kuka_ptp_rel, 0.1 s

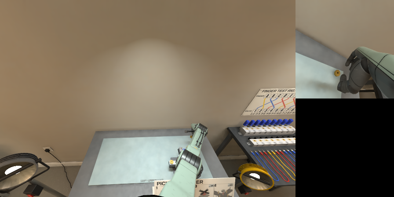R joints 32 45 35 10 -43 -30, 745 -378 58, -2 -14 -99, 98 -18 1, 21, tips 22 28 128, 23 84 130, 8 53 89, -13 48 80. Torso joints 688. Base. Camera 117 6 923, 80 5 -60, 7 -100 0

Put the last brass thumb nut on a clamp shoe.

PTP_REL {A1 0.00, A2 -0.12, A3 0.50, A4 -0.06, A5 -0.37, A6 0.09}
GRIP(20.4)
SET_torso({t1 -9.6})
